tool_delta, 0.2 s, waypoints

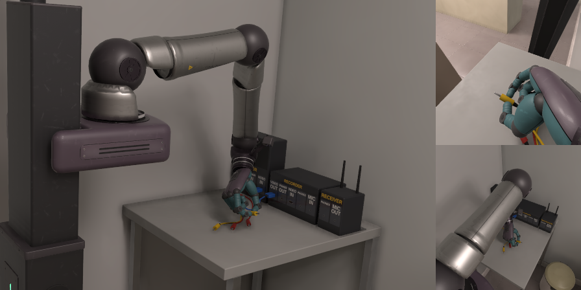R 128 511 1427, 45 84 -31, -67 9 -74, 1, tips 18 35 106, 19 57 108, 6 45 63, -10 42 56, -22 42 51. Base. Camera 556, 2 22 98, 100 -7 0

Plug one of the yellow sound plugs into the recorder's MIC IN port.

R509481500518505483499t501505498i500495496m500500500r500500500l501500500 B500500500
